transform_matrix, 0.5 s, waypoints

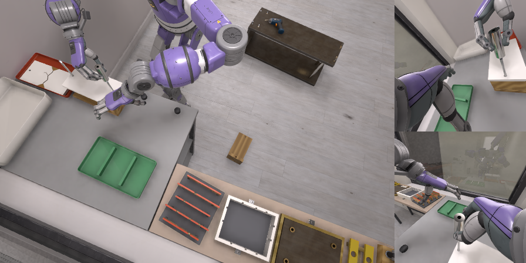R 433 136 1027, -24 46 -86, 87 49 1, 17, tips 15 31 124, 21 63 126, 4 62 125, -13 56 122. L 474 297 996, 5 -3 -100, -84 53 -5, 96, tips 15 37 106, 21 -130 107, 4 -131 108, -13 -131 104. Base. Camera 557 739 1721, -28 -22 -94, -68 73 3
right matrix: -0.422 0.874 -0.241 0.433 0.744 0.486 0.458 0.136 0.517 0.014 -0.856 1.027; gripper: 0.017; thumb: 0.015 0.031 0.124; index: 0.021 0.063 0.126; middle: 0.004 0.062 0.125; ring: -0.013 0.056 0.122
left matrix: -0.534 -0.844 0.046 0.474 -0.845 0.533 -0.027 0.297 -0.002 -0.053 -0.999 0.996; gripper: 0.096; thumb: 0.015 0.037 0.106; index: 0.021 -0.130 0.107; middle: 0.004 -0.131 0.108; ring: -0.013 -0.131 0.104
base: 0.000 0.000 0.000

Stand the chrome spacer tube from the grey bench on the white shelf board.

right matrix: -0.422 0.874 -0.241 0.434 0.744 0.486 0.458 0.136 0.517 0.014 -0.856 0.972; gripper: 0.002; thumb: 0.017 0.048 0.119; index: 0.020 0.050 0.122; middle: 0.004 0.057 0.123
